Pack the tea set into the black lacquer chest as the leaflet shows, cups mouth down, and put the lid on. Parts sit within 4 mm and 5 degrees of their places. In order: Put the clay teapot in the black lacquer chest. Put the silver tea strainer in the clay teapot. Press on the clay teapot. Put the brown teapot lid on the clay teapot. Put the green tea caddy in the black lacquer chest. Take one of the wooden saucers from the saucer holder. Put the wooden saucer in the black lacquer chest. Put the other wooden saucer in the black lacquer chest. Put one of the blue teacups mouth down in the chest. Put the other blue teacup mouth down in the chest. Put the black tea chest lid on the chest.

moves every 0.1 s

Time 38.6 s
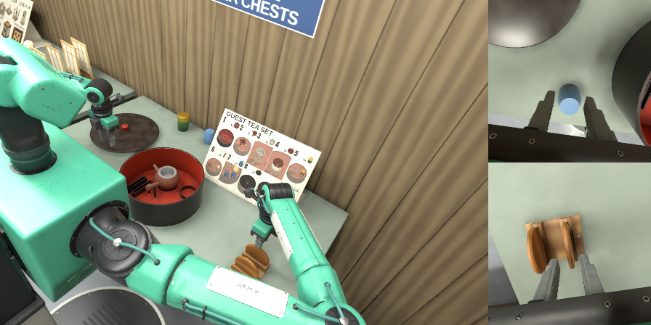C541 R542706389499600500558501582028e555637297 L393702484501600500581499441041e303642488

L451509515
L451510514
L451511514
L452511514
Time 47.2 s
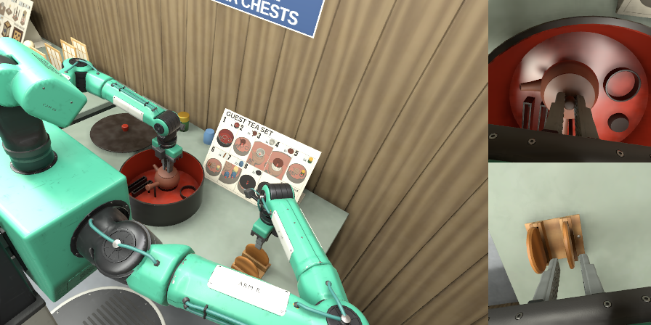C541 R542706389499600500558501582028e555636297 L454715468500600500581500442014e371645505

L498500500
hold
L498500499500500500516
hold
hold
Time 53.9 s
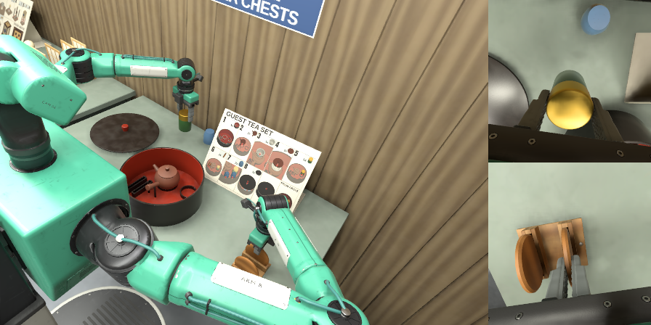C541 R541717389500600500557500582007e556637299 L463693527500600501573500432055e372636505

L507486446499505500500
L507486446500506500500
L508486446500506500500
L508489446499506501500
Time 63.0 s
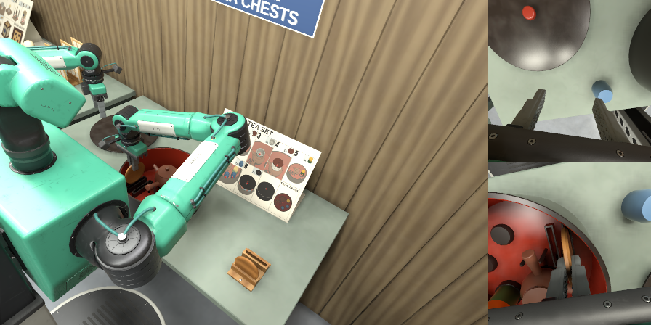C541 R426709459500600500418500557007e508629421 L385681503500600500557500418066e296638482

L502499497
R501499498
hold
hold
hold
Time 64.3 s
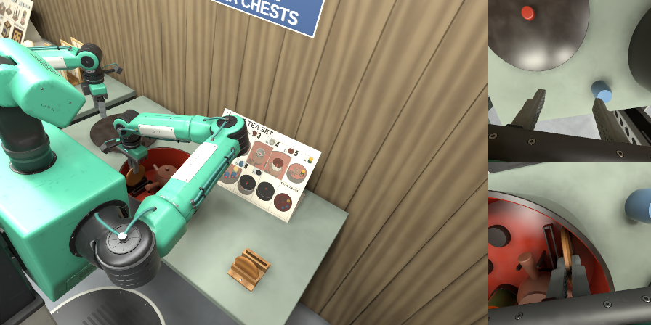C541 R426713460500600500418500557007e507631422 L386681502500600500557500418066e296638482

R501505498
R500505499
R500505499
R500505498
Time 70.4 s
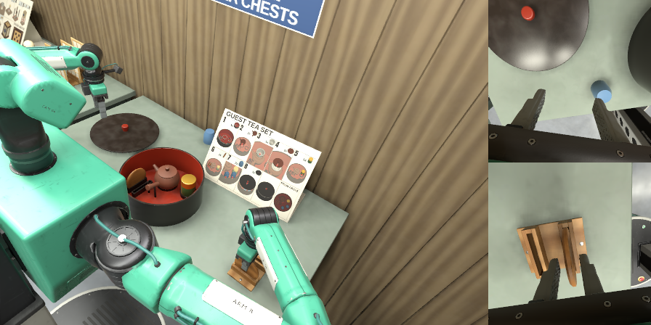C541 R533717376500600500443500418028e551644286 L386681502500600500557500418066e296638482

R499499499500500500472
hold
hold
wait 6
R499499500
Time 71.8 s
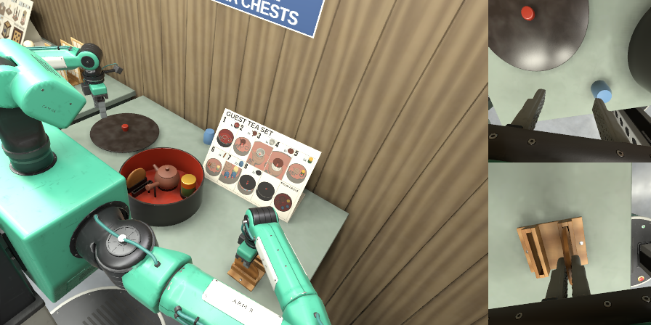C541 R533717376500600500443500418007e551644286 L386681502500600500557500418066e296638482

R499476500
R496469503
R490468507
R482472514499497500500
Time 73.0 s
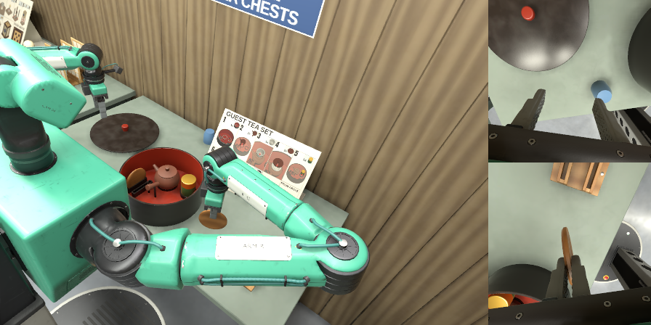C541 R500691402500600500490500400007e561625332 L386681502500600500557500418066e296638482

R460489532500482501500e494484565
R460489532501482500500e490485563
R460488532501482500500e485487561
R460488532500481501500e482489558
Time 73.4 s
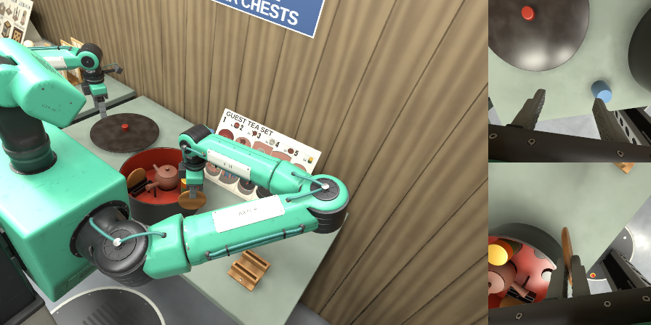C541 R482686416500600500517499402007e555618359 L386681502500600500557500418066e296638482

R461488532500481501500e479491555
R461488532501482500500e476493553
R460488532501482500500e474494550
R461488532501482501500e471494546
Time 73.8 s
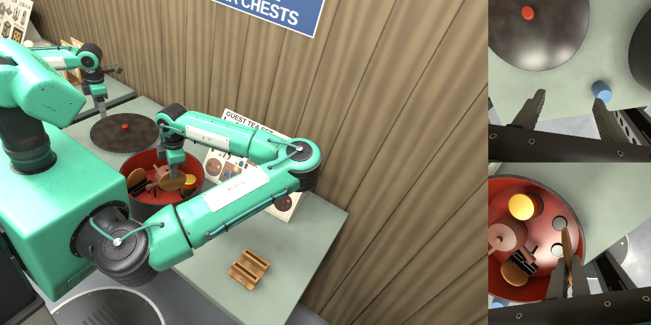C541 R464681430500600499544499410007e544614383 L386681502500600500557500418066e296638482

R461489532501481501500
R461494532501479500500
R461500531501478500500
R464508529500478500500
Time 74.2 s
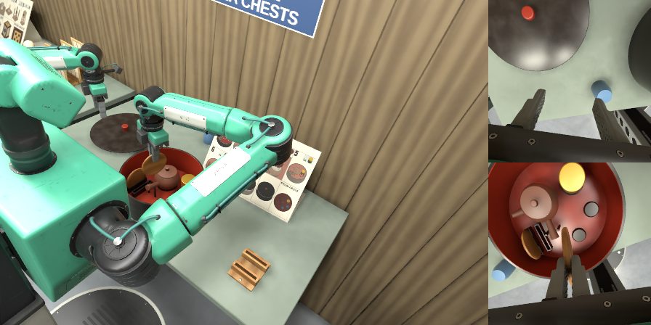C541 R447679444500600500569500428007e529614401 L386681502500600500557500418066e296638482

R469517525500480500500
R476524519501488501500e478514524
R483529514501495501500e483514518
R489532509501499500500e488520515
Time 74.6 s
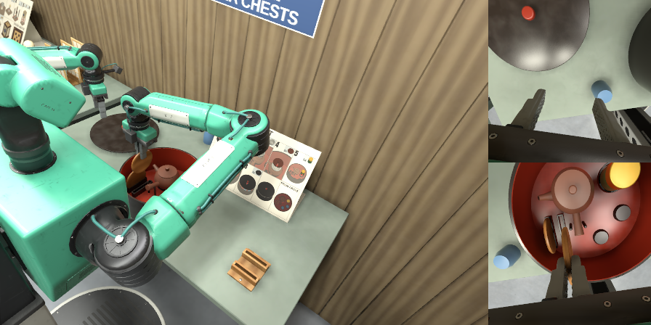C541 R435689453500600499582500443007e519620412 L386681502500600500557500418066e296638482

R492534506e492522512
R495535503e494520509
R498533501
R499526499
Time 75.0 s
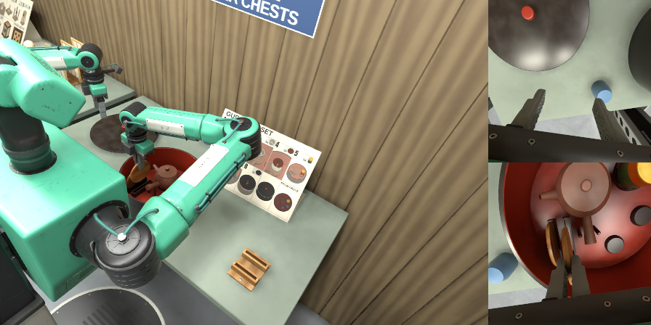C541 R432704455500600499582500443007e516629417 L386681502500600500557500418066e296638482

R500517499
R501508498
hold
R500499499
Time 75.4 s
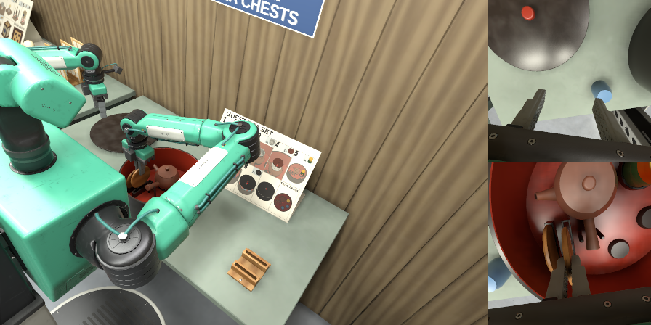C541 R433709455500600500582500443007e515631417 L386681502500600500557500418066e296638482

hold
hold
R500501499
R501502500500501500500
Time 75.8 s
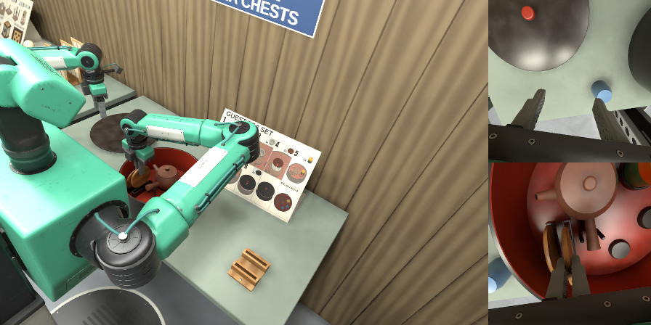C541 R432709455500600500582500443007e515632417 L386681502500600500557500418066e296638482

R501503500
R500504499
R500505499
R500504499
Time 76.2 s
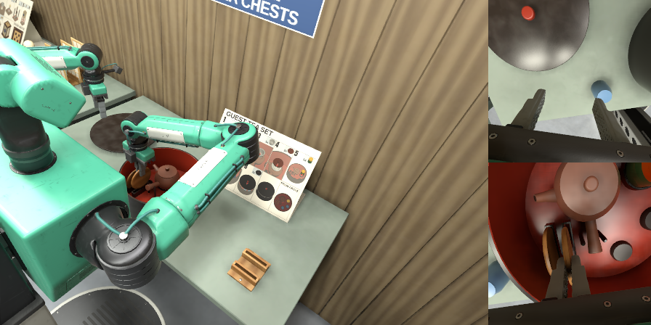C541 R433711456500600499582500442007e515633418 L386681502500600500557500418066e296638482

R500504498
R500505498
R500506499
R500504499
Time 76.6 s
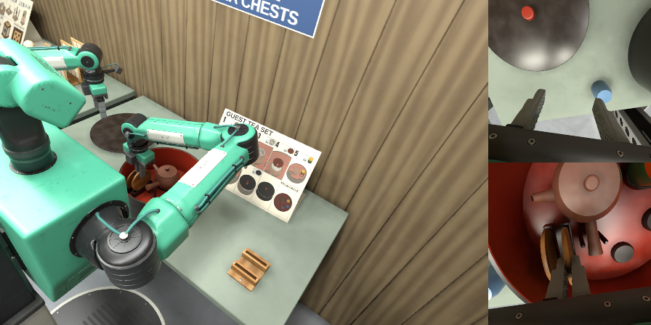C541 R433714456500600499582499442007e515634418 L386681502500600500557500418066e296638482

R500504499
R500504499
R500504499
R500504499
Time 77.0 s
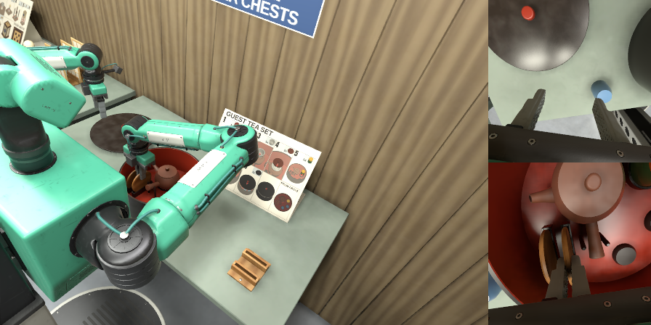C541 R433716456500600499582500442007e515635418 L386681502500600500557500418066e296638482

R500504499
R500504498
hold
R500500499
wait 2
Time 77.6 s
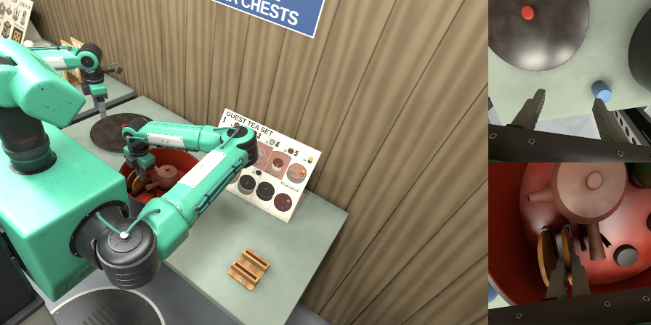C541 R433717455500600499582500442007e515636418 L386681502500600500557500418066e296638482

R500500499501500500510
R500500499501500500508
hold
hold
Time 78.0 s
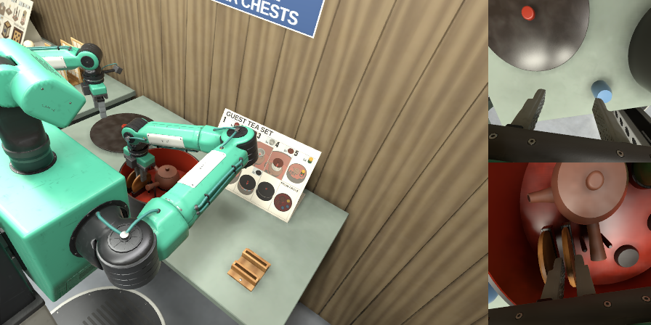C541 R433717456500600500582500442015e515636418 L386681502500600500557500418066e296638482

R501492498
R501480498
R503469496 L500503494500505500500
R509460493 L501511486500512500500
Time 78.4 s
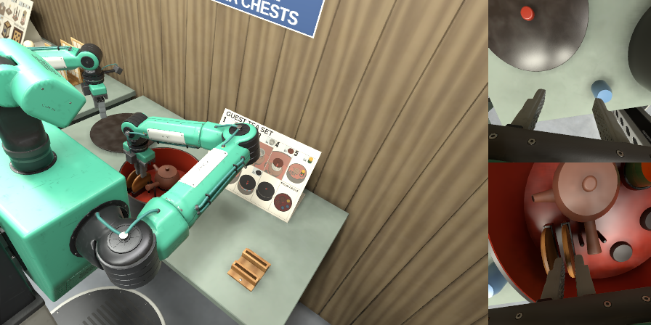C541 R433710455500600500582500442015e516632417 L386682502501600500554500416066e296638482

R519459487 L502520477500520500500
R530466480 L503527469500527501500
R537474476e532482468 L504530465500532501514
R540480474 L504531464500533500500
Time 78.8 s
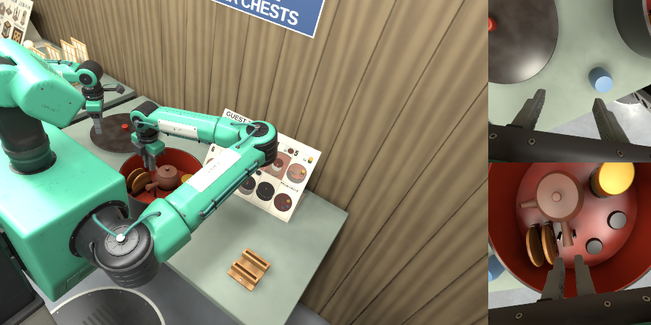C541 R445695448500600500582500442015e527623406 L387693490500600500519500402072e296641482

R542485473 L503532465500533500500
R542489472 L503532466500533500500
R543490472 L503529469500530500500
R544490472 L502525475500525500500e508504507
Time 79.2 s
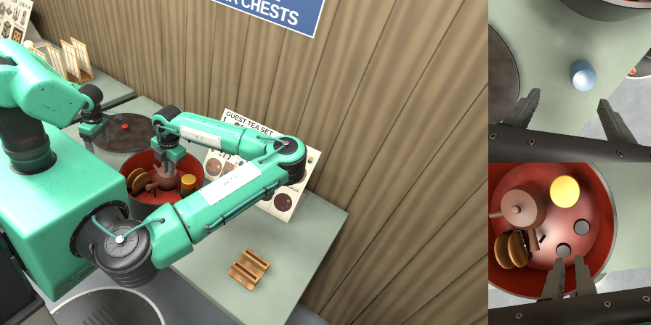C541 R461690439500600500582501442015e543621389 L389705477500600500476500403080e297644484

R543490472 L502521483500517500500e508502506
R543490472 L501517490
R543490472e521500447 L500512494500501500500
R543490472e517500446
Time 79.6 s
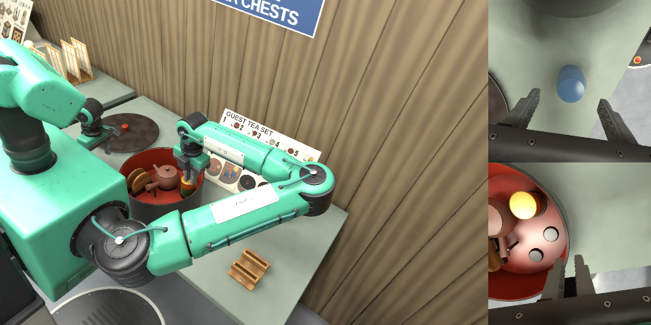C541 R483686427500600500582500442015e554621366 L390715471500600500457500410080e300645485

R543490472e514503446
R543490472e512507445 L500499499
R543490472500500500500e508507445
R542490473e504507448
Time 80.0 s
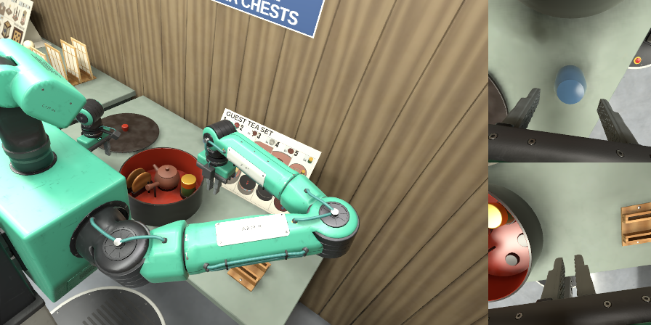C541 R502681416499600500582501442015e560623342 L390715471500600500457500410080e300645485

R539492475e501508454
R535496477e499508460
R527500483e499508470
R516505489
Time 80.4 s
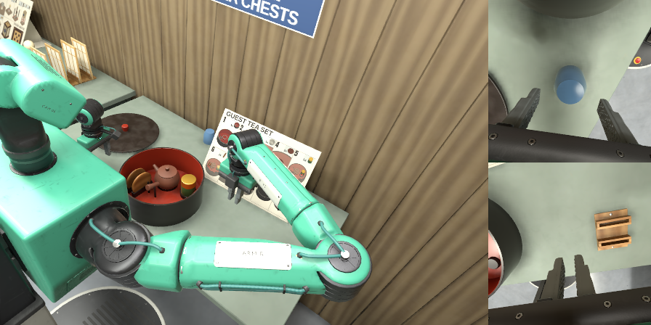C541 R518680407499600500582501442015e560627323 L390715471500600500457500410080e300645485

R507506495
hold
hold
R499499499
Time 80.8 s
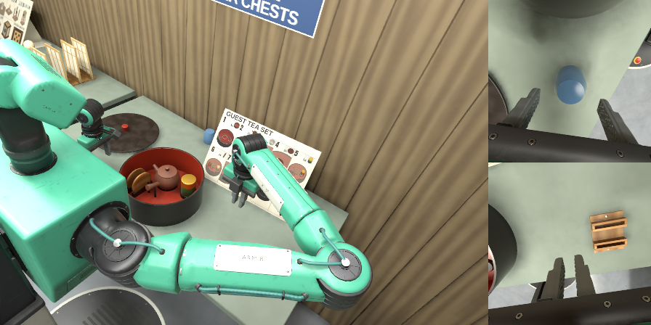C541 R520681406499600500582500442015e560628321 L390715471500600500457500410080e300645485

hold
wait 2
L499500500
hold
L499499499
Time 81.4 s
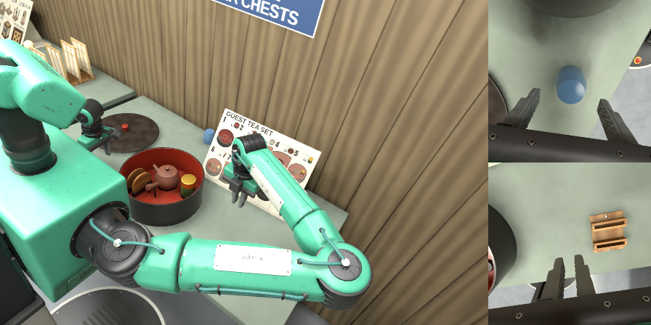C541 R520681406500600500582500442015e560628321 L390715471500600500457500410080e300645485

hold
hold
L500509498
L501519497
L500523498
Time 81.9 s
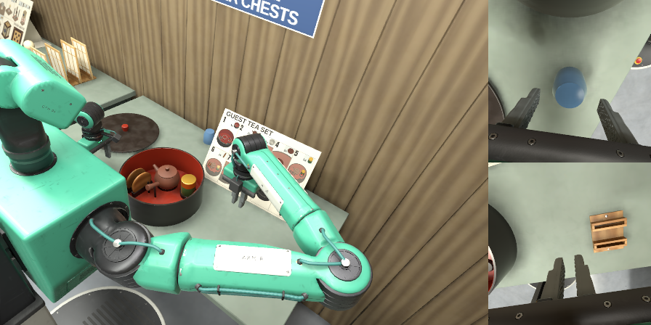C541 R520681406500600500582500442015e560628321 L390719470499600500457499410080e301647486

L500522500
L499519499
L499513499
L500506499
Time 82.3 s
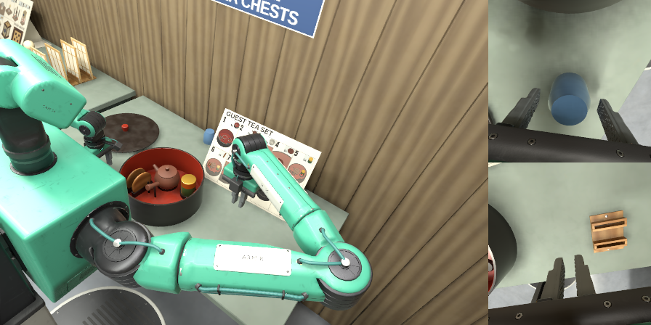C541 R520681406500600500582500442015e560628321 L390727470499600500457499410080e302649487

hold
hold
L499499499501500500462
hold
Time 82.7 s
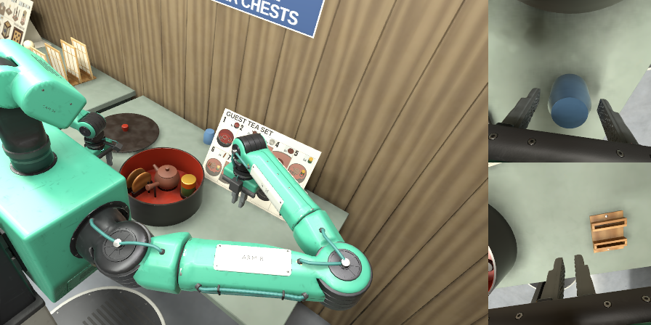C541 R520681406500600500582500442015e560628321 L390728470500600500457500410079e302650487

hold
hold
hold
hold
L500487500
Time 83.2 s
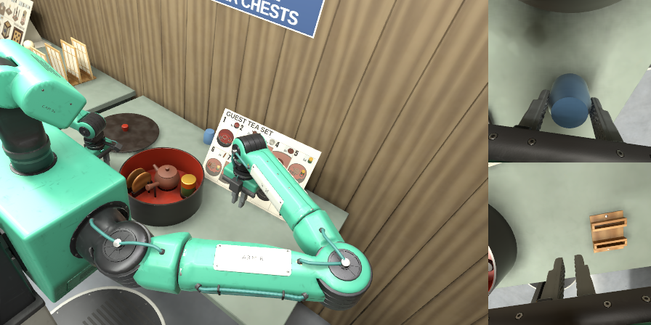C541 R520681406500600500582500442015e560628321 L390728470499600500457500410055e302650487

L501472499
L503460498
Re500500502 L506452497500501500500e502484502
L512450495499502500500e511481507
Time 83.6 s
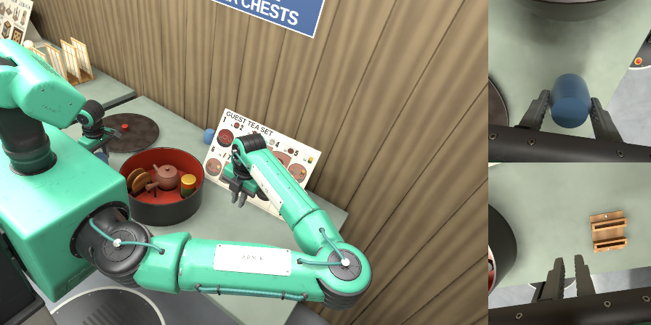C541 R520681406500600500582500442015e560628321 L391715470500600501457500410055e301645486

L519452493499505500500
L529459491500511500500
L537466489500516500500
L543476486500518500500
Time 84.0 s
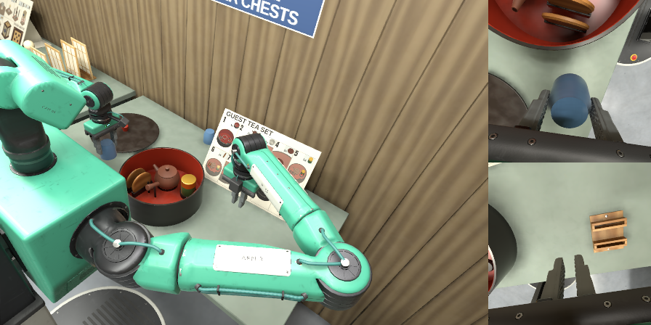C541 R520681406500600500582500442015e560628321 L401696468500600500446500416055e315637495

L547485483500518500500
L547492478500519500500
L545497473500519500500e566491514
L541502468500518499500e565493508
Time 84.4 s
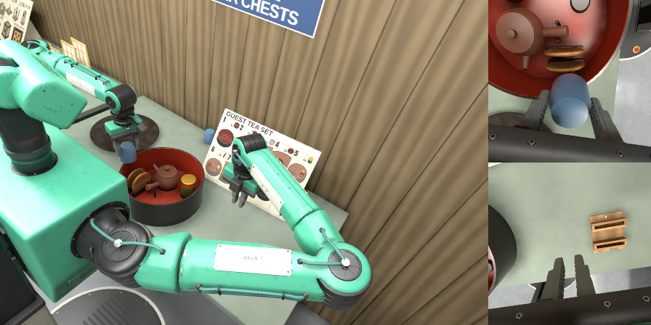C541 R520681406500600500582500442015e560628321 L423691459499600500423499436055e343633504

L537507465500518499500
L533512462500518499500
L529516461500518499500
L524522464500518500500
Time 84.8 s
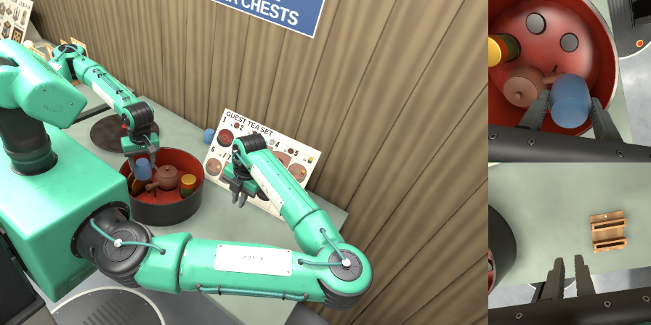C541 R520681406500600500582500442015e560628321 L437694446500600501410500457055e371634505

L520527470500517500500
L514531478499511499500
L509532485e520520495
Re500502503 L504533491500500500500e514519496
